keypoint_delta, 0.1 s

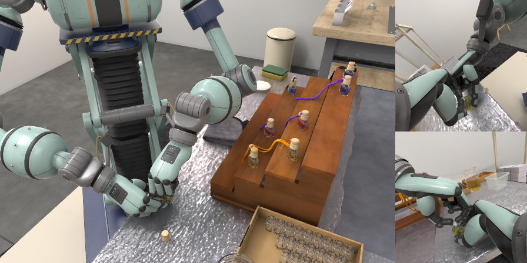R -89 594 531, 68 62 40, 51 0 -86, 5, tips 15 33 124, 15 61 125, 7 45 63, -10 43 56. L -83 570 528, 0 100 -1, 53 0 85, 0, tips 17 -35 106, 19 -53 108, 6 -45 67, -10 -41 59. Camera 609, -1 59 81, 100 1 0

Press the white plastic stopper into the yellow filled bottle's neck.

R500501500502501496497501505t501515495i502485495m500500500r500499500 L500498500501501500501501500t501497499i501503498r500500501
